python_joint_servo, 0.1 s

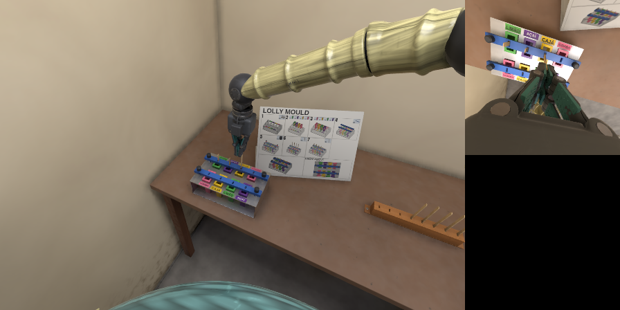R joints 116 -1 56 90 123 60 77, 679 218 229, -3 0 -100, -6 -100 0, 1. Torso joints 728. Base. Camera 126 30 779, 66 26 -71, 37 -93 0
arm.servo_j([2.033, -0.019, 0.977, 1.578, 2.151, 1.040, 1.342])
arm.gripper.move(0.001)
torso.move(0.728)
base.move(0.000, 0.000, 0.000)

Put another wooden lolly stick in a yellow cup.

arm.servo_j([2.018, -0.026, 0.966, 1.578, 2.138, 1.023, 1.348])
arm.gripper.move(0.000)
